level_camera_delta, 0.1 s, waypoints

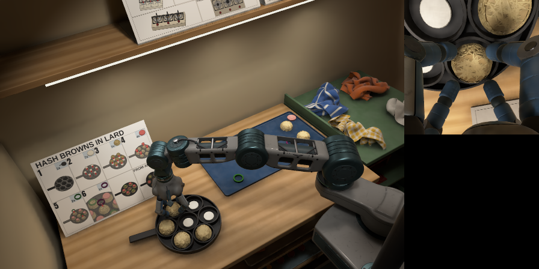R -203 975 727, 0 100 0, -85 0 53, 55, tips 0 -37 157, 37 0 157, 0 37 157, -37 0 157. Base. Camera 1024, -6 66 75, 100 9 0

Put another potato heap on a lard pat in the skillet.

R510460510500500500510t500495500i505500500m500505500r495500500
